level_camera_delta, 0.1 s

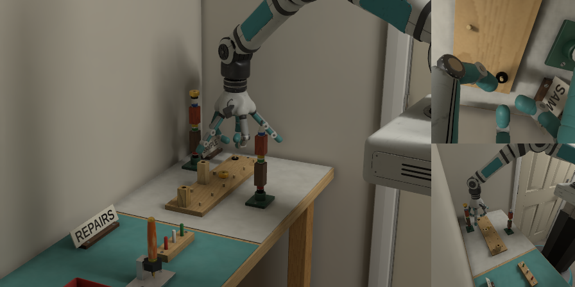R 47 632 1761, -1 100 0, -40 0 92, 30, tips 0 -23 132, 113 -37 129, 13 19 132, -14 19 133, -111 -36 131. Camera 683, 0 34 94, 100 0 0

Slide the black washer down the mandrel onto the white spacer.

R500506499t500500500i499500500m500500500r500500499l498499498
